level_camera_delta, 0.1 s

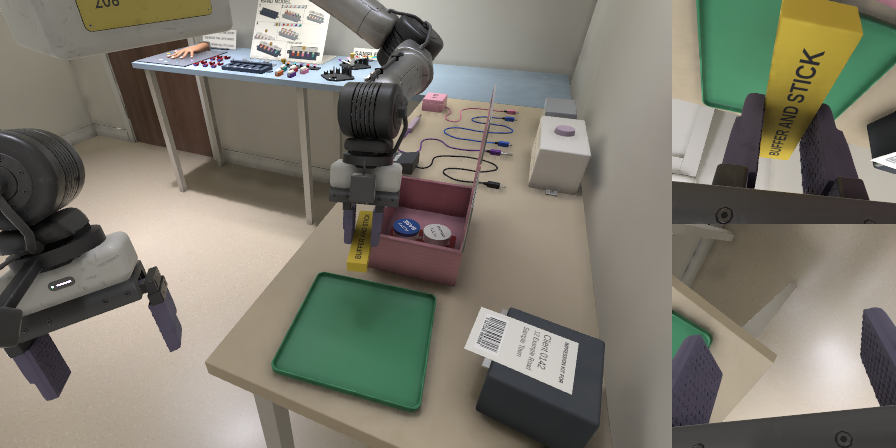R -213 304 225, 22 94 -26, -92 11 -39, 94. L 33 341 453, -6 94 -32, 98 0 -19, 27. Base. Camera 464, -1 58 81, 100 2 0

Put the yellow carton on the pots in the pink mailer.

R500501500 L539488538500492500498 B500500500
